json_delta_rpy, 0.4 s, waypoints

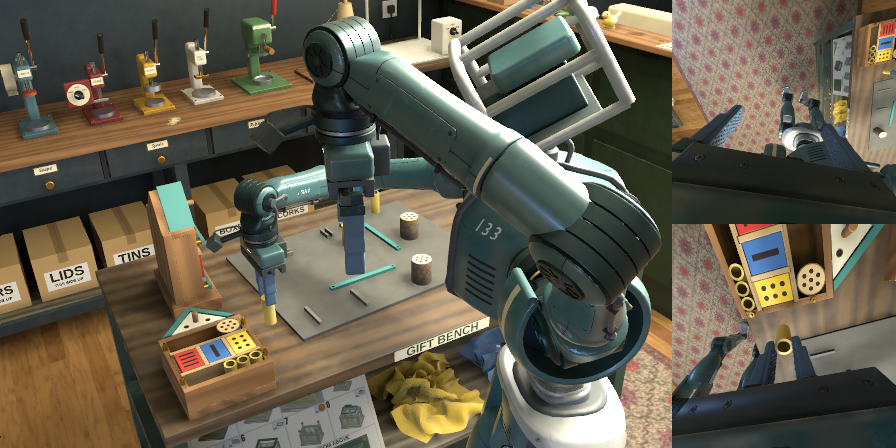R 465 -230 161, -1 0 -100, 40 -92 0, 22. L 327 228 536, 0 0 -100, 0 -100 0, 110. Base. Camera 370 937 935, -3 -88 -48, -100 7 -5

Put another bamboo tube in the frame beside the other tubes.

{"right": {"position": {"x": 96.4, "y": 100.4, "z": -0.6}, "rotation": {"roll": 0.2, "pitch": -0.5, "yaw": 0.0}, "grip": 0.00}, "left": {"position": {"x": 0.1, "y": 0.1, "z": -0.3}, "rotation": {"roll": -0.1, "pitch": 0.1, "yaw": 0.0}}, "base": {"forward": -0.1, "left": -0.1, "turn_left": 0.0}}
